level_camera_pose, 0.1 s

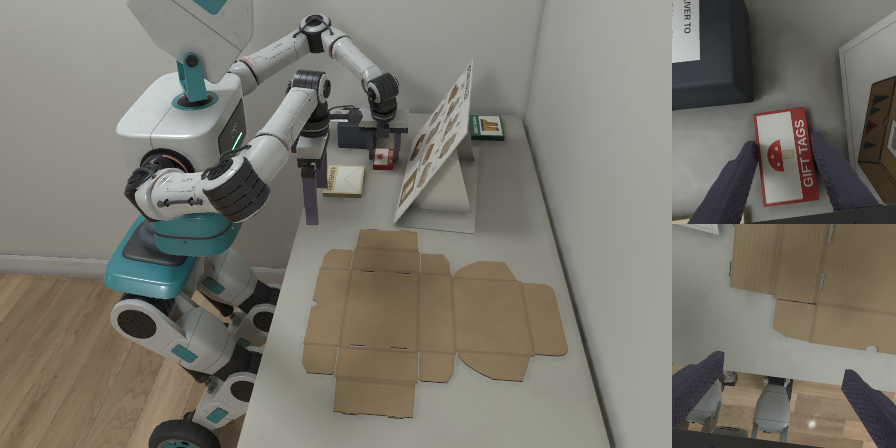R -63 740 1101, 0 100 0, -13 0 -99, 128. L 107 873 1519, 4 93 36, 99 0 -11, 58. Base. Camera 893, -2 59 81, 100 3 0
R484685525500600500487500401128 L527718630504593536599500489058 B500500500

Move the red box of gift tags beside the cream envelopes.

L527719630504593536599500489074
